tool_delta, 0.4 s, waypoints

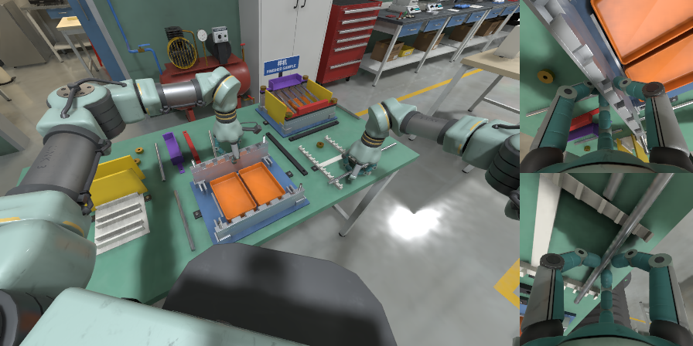R 335 521 453, 0 100 0, 48 0 -88, 18, tips 0 -18 133, 14 8 133, -15 9 133. L -98 459 478, -1 100 -3, 47 -3 -88, 10, tips 0 20 146, 6 -8 142, -6 -8 142. Base. Camera 1333, 0 75 66, 100 0 0

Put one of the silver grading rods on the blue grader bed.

R500501500500500500482t500510492i486492488m514492487 L500500500500500500512t500506500i509496502m491496502 B500500500
